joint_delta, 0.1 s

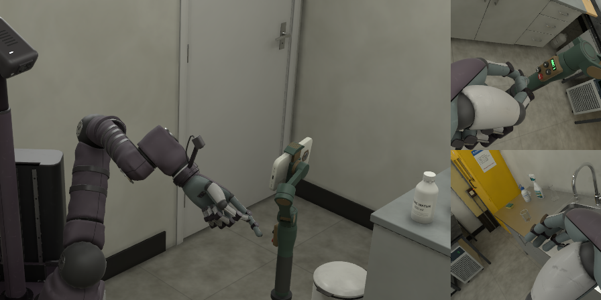R joints -43 -23 0 101 -10 50 68, 401 -62 1467, 9 87 -49, 99 -13 -6, 114, tips 15 -24 137, 21 109 141, 4 109 141, -13 110 136, -28 111 118. L joints 18 -54 -1 133 -58 56 148, 245 546 1321, 85 31 -42, 50 -74 46, 0, tips 35 -89 106, 30 -117 140, 5 -32 67, -9 -29 61, -21 -30 56. Torso joints 526. Camera 1631 471 2157, -91 4 -42, 2 100 4

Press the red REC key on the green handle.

L499436566536546555504500t500500500i500500500m500500500r500500500l500500500
